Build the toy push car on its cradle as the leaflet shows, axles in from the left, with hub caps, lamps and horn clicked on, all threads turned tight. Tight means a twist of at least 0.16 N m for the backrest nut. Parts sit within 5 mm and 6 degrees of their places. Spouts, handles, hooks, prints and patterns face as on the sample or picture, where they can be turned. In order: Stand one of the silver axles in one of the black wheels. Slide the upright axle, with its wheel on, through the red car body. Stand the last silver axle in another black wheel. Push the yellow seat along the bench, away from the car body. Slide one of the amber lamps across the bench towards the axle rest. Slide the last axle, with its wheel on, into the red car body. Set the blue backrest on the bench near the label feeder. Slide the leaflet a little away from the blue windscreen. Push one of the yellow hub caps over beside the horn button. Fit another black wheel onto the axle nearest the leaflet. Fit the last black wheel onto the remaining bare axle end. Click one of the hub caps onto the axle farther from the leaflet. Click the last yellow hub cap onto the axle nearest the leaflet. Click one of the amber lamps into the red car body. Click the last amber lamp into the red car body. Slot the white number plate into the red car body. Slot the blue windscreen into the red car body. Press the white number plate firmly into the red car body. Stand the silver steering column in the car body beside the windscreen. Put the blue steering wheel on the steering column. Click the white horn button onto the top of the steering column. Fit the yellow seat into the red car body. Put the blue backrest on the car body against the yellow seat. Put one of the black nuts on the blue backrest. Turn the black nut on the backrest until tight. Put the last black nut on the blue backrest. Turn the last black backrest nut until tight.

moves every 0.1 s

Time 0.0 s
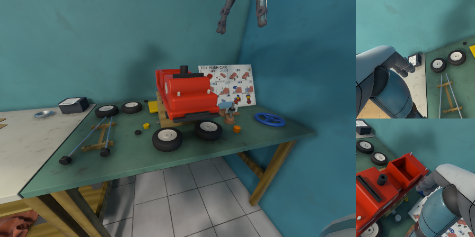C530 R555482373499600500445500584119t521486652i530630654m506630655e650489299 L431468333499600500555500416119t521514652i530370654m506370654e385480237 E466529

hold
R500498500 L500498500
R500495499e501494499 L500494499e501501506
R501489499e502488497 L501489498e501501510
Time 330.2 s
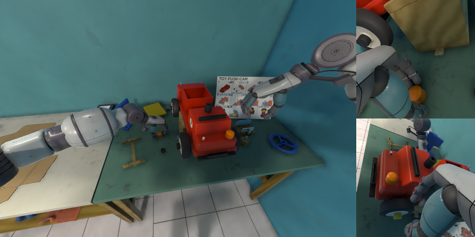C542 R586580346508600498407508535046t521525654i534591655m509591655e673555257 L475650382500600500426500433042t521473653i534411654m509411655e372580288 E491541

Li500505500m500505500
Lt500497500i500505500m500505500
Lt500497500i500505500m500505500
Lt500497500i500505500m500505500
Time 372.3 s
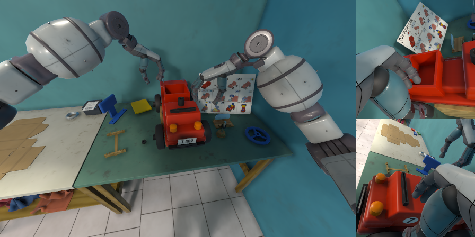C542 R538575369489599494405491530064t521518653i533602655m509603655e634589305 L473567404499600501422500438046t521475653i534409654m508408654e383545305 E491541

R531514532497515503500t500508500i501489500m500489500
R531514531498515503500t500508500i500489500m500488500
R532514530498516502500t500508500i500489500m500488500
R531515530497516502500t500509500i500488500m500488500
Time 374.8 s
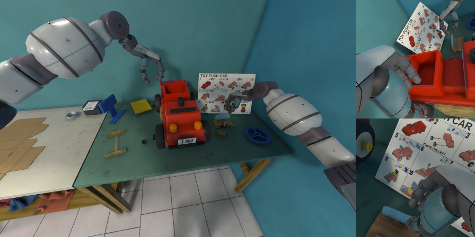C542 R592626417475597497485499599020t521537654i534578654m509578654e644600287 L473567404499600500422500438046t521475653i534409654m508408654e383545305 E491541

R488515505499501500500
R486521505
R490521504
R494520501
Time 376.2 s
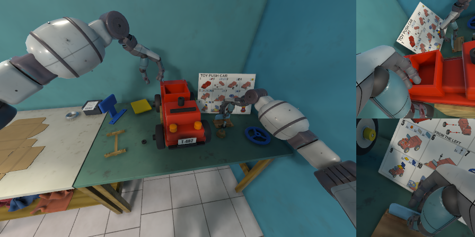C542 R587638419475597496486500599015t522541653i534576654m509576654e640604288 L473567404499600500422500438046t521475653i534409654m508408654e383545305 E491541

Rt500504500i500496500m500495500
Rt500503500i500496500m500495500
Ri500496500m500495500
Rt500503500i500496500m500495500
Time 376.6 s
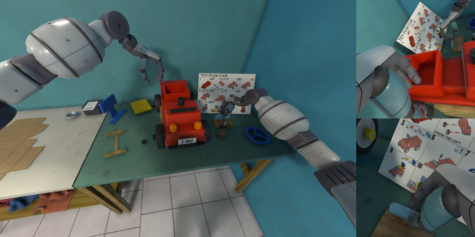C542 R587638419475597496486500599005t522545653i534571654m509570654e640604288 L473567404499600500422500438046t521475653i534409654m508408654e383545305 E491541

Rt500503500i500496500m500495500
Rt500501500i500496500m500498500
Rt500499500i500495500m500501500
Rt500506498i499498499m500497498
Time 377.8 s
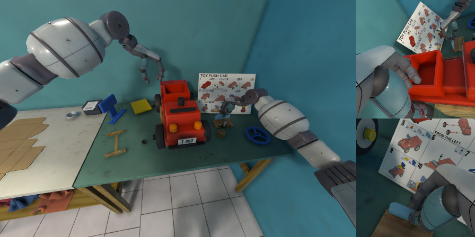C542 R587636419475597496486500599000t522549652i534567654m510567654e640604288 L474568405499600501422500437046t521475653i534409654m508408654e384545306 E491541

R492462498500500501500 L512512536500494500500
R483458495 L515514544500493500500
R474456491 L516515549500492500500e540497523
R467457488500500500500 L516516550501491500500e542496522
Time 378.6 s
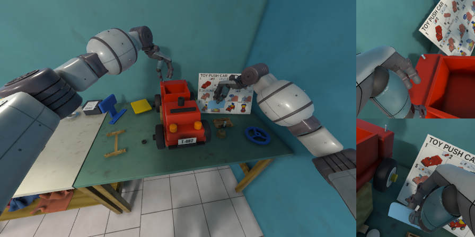C542 R565601411474596498487498599000t521549652i533567654m508567654e638597296 L486580442500600499437499422047t521476653i534409654m508408654e419544323 E491541

R463459485500499501500 L506517521
R463458484 L502516508502498500500
R462459483500500501500 L499509501
R462459482e485487521
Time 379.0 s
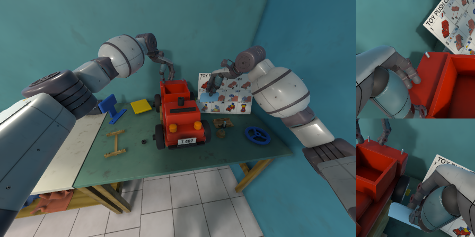C542 R549584404473596499487498599000t521549652i533567654m508567654e632593304 L488586447500600500440500420047t521476653i534409654m508408654e426547325 E491541

R463460480500500501500
R465461478 L501501500
R465464476500499501500
R464465473
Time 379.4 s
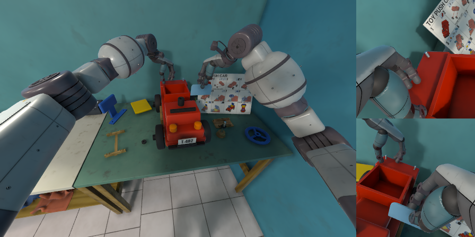C542 R534568395472596499487497599000t521549652i533567654m508567654e625588313 L488587447500600500440500420047t521476653i534409654m508408654e425547325 E491541

R464470468
R465475463500500501500
R467486458500500500500
R470497455e495491507
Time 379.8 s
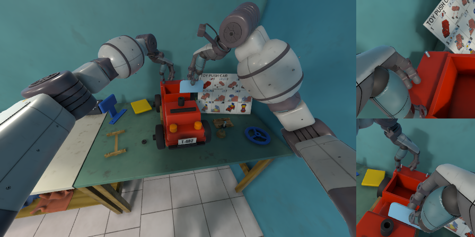C542 R521558382471596500487496599000t521549652i533567654m508567654e618585319 L488587447500600500440500420047t521476653i534409654m508408654e426547325 E491541

R473508456500499499500e504489502
R478516462499499498500e503497500
R487520476499499499500
R495519491
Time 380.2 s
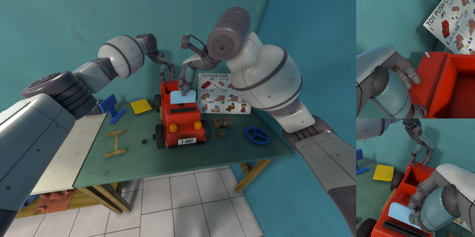C542 R510564365474596500486496599000t521549652i533567654m508567654e618584320 L488586447500600500440500420047t521476653i534409654m508408654e425547325 E491541

R500513499
hold
hold
Rt503524490
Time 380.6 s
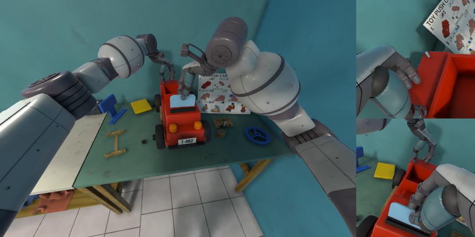C542 R510567364473596500486496599000t521549652i533567654m508567654e619586318 L488587447500600500440500420047t521476653i534409654m508408654e425547325 E491541

hold
R500502499501499500500 L500501500
R501504498502498499500 L500503500
R502504497 L500503500499500501500
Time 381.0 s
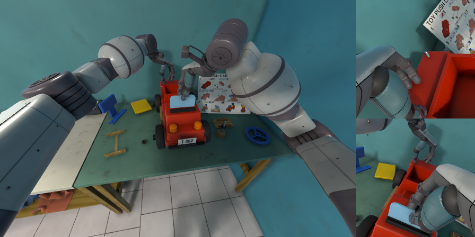C542 R510568364474597501484495599000t521549652i533567654m508567654e620586317 L488587447500600500440500420047t521476653i534409654m508408654e425547325 E491541

R502503497501499500500
L501499500500500500500
R500501500501500500500
R499500500
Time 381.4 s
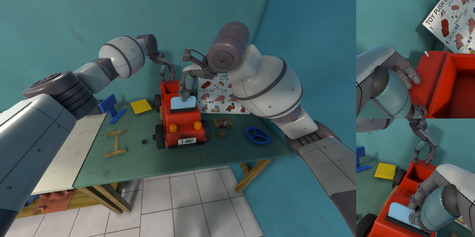C542 R511568363474597502484494598000t521549652i533567654m508567654e621587316 L488587447499600500440499420047t521476653i534409654m508408654e426547325 E491541

hold
hold
R500502500 L500501500
R500504500 L500502501
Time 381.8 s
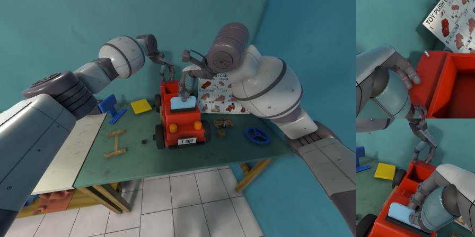C542 R511569363474597502484494598000t521549652i533567654m508567654e621587316 L488587447499600500440499420047t521476653i534409654m508408654e426547325 E491541

L500503501
L500502501
L500501500
hold
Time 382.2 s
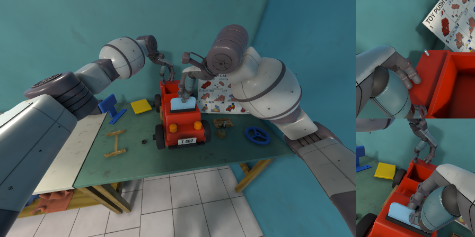C542 R511570363474597502484494598000t521549652i533567654m508567654e621588316 L488588447499600500440499420047t521476653i534409654m508408654e426548325 E491541

hold
hold
hold
R500501500 Lt500501501
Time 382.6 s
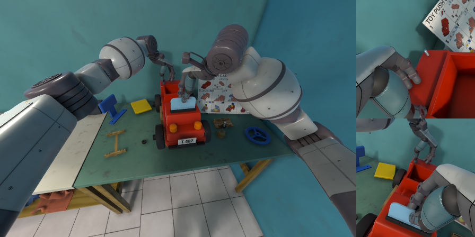C542 R511570363474597502484494598000t521549652i533567654m508567654e621588316 L488588447499600500440499420047t521476653i534409654m508408654e426548325 E491541

hold
R501501500
R501501501
R500501501
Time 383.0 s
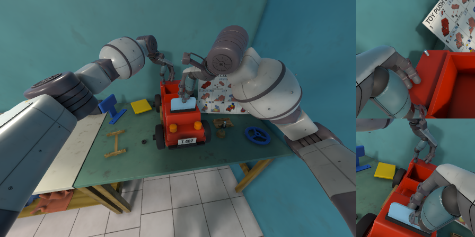C542 R511570363474597502484494598000t521549652i533567654m508567654e621588316 L488588447499600500440499420047t521476654i534409654m508408654e426548325 E491541

R499501500
R498501498t502524491i497487495m500486493
hold
R500500499
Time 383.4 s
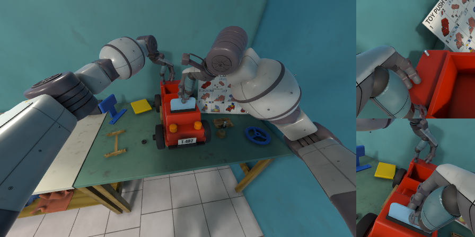C542 R510570363474597502484494598000t521548653i533567654m509566654e621588316 L488588447499600500440499420047t521476654i534409654m508408654e426548325 E491541

R501501500
R502501501
R501500501 Lt501501499
R499500500
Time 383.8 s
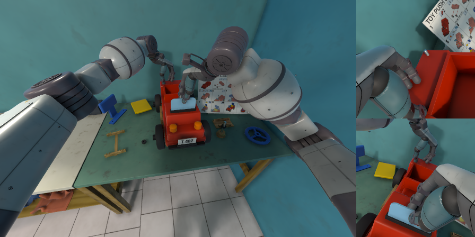C542 R511570363474597502484494598000t521548653i533567654m510566654e621588315 L488588447499600500440499420047t521476653i534409654m508408654e426548325 E491541

hold
R499501500 Lt501501500
R500501500
hold
hold
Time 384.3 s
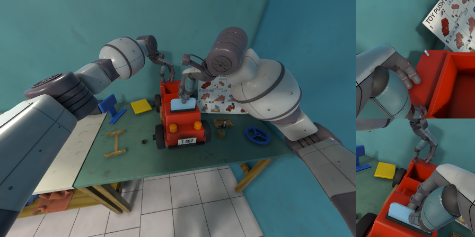C542 R511571363474597502484494598000t521548653i533567654m510566654e621588316 L488588447499600500440499420047t521476653i534409654m508408654e426548325 E491541

R500502500 L500501500t501501501
R500504500
R500506500 L500502500
R500506500
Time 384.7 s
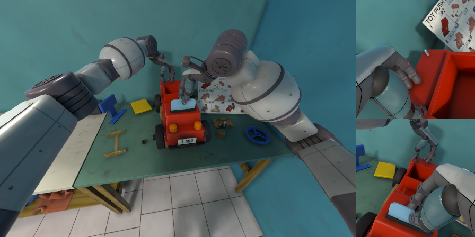C542 R511572363474597502484493598000t521548653i533567654m510566654e621589315 L488589448499600500440499420047t521476653i534409654m508408654e426548325 E491541

R499506500
R499506500
R500505500
R500505500
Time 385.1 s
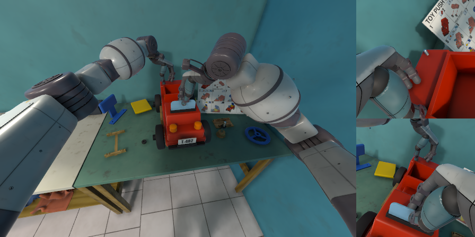C542 R511573363474596502484493598000t521548653i533567654m510566654e622590314 L488589448499600500440499420046t521475653i534409654m508408654e426548325 E491541

R500506500
hold
hold
R500503500t501519493i498491496m498490495 L500499500
R500501500t500506498i499497499m499497499 L500497501501500500500t502502500
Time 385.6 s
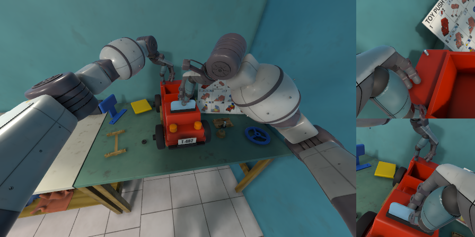C542 R511573363474596502484493598000t521548653i533567654m509566654e622590314 L488589447499600500440499420046t521475653i534409654m508408654e426548325 E491541

Rt500499500i500501500m501500500 L500495501t502503500
R500501500m501500500 L500495500
Rt500499500i500501500m500501500 Lt499500500
R500499500i500501500 Lt499499500
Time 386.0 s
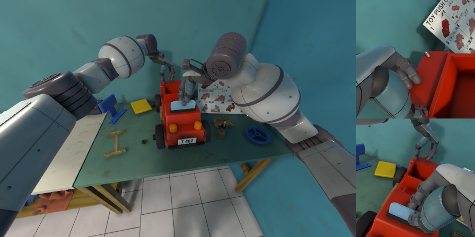C542 R511573363474597502484493598002t522546653i533569654m510568655e622590314 L488587448499600501440500420048t522477653i534409654m508408654e426547325 E491541

R500489501t500498500i500503500m500503500
R500478501500499500500t500493500i500507500m500509499
R502475499501493499500t500492500m500509499
R503480496502487499500t500495500i501505500m500506500
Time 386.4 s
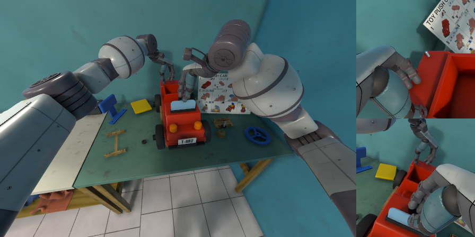C542 R511566363475597502480493598014t521541653i533574654m509575654e621586317 L488587447499600501440500420047t522476653i534409654m508408654e426547325 E491541

R505488494502483499500
R506493493502482500500 L501500500
R506497493502482500500
R506498492503482499500
